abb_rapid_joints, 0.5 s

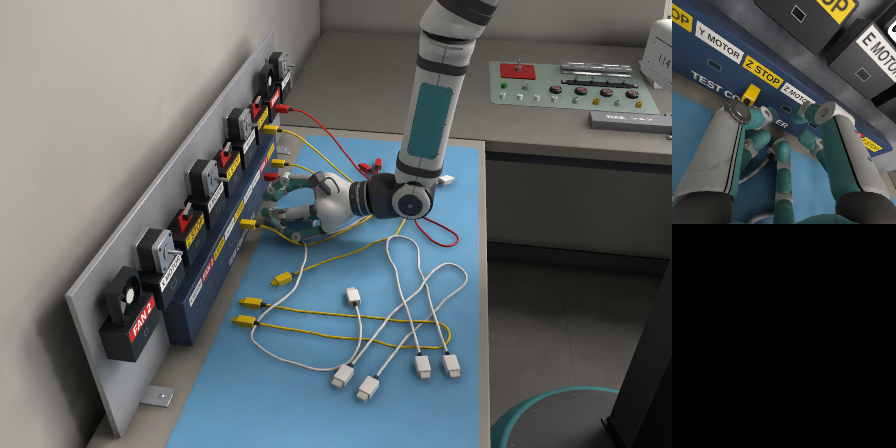R joints 19 82 90 1 -68 109, 710 -226 48, 91 -33 -25, -40 -86 -31, 35, tips 0 -26 146, 24 -8 146, 15 20 147, -15 20 147, -24 -8 147. Torso joints 896. Camera 723 708 688, -10 -80 -59, -99 14 -1
MoveAbsJ [18.8,82.4,90.5,1.3,-68.3,108.6], vmax, fine, tool0;
g_MoveTo 34.8;
Set_thumb [0.0,-25.6,146.5];
Set_index [23.8,-7.7,146.5];
Set_middle [14.8,20.4,146.6];
Set_ring [-15.1,20.5,146.6];
Set_little [-24.2,-7.7,146.6];
Set_torso [895.8];

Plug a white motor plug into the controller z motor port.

MoveAbsJ [14.2,72.1,95.4,19.7,-47.9,104.8], vmax, fine, tool0;
g_MoveTo 48.9;
Set_thumb [0.0,-32.2,146.6];
Set_index [30.8,-10.2,146.3];
Set_middle [19.6,26.7,146.7];
Set_ring [-18.9,26.7,146.4];
Set_little [-31.6,-10.3,146.8];
